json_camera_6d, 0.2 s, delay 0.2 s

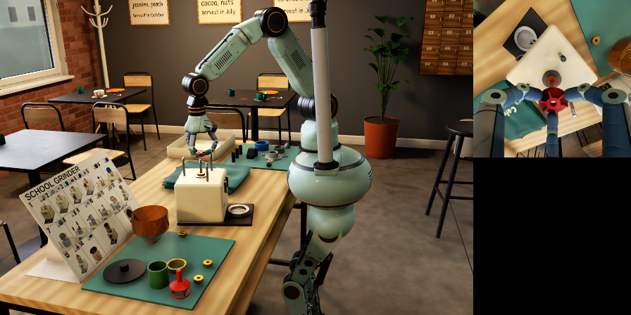R -131 -9 1558, 3 94 33, -98 10 -17, 37, tips 0 -25 134, 23 14 133, -24 14 133. Base. Camera 738, -3 -94 -33
{"arm": {"position": [-0.131, -0.009, 1.558], "rotation": [0.192, 0.319, -0.928, -0.981, 0.095, -0.170], "gripper": 0.037, "thumb": [0.000, -0.025, 0.134], "index": [0.023, 0.014, 0.133], "middle": [-0.024, 0.014, 0.133]}, "base": [0.000, 0.000, 0.000]}

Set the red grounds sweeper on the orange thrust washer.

{"arm": {"position": [-0.128, -0.001, 1.561], "rotation": [0.175, 0.320, -0.931, -0.984, 0.090, -0.154], "gripper": 0.023, "thumb": [0.000, -0.003, 0.119], "index": [0.001, -0.003, 0.116], "middle": [0.000, -0.001, 0.114]}, "base": [0.000, 0.000, 0.000]}
